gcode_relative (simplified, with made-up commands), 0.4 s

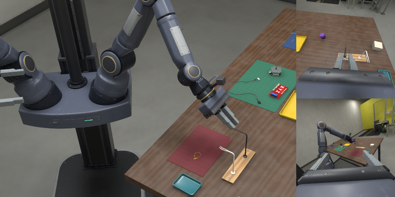R 394 -84 354, -14 99 -7, 97 12 -21, 110. L 416 597 142, 47 60 -65, 79 -62 0, 17. Camera 1515 361 1172, -78 -3 -63, 2 100 -8

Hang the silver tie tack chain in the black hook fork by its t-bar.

T2 G91 G1 X7.0 Y9.3 Z-6.1 A0.0 B0.0 C0.0 S13.7
